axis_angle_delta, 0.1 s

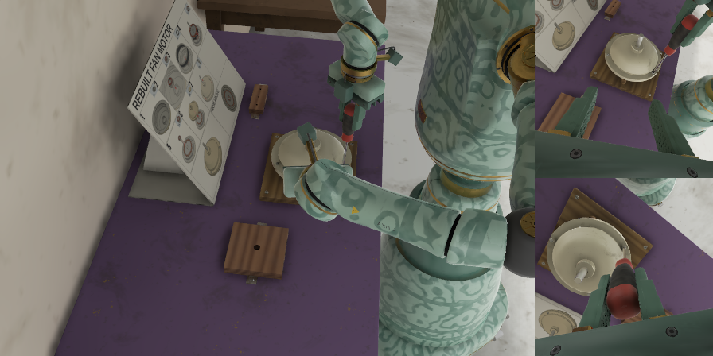R 313 50 214, 1 0 -100, -62 79 -1, 26. L 415 242 258, 0 -76 -64, -100 0 1, 60. Base. Camera 529 1022 1090, -3 -68 -73, -100 4 0

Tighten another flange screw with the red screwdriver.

right position: -0.1 0.1 -0.2; rotation: 0.00 0.00 -1.00 30.0; gripper: 0.0
left position: 0.0 0.0 0.0; rotation: -0.36 -0.08 -0.93 0.1
base: 0.0 0.0 0.0
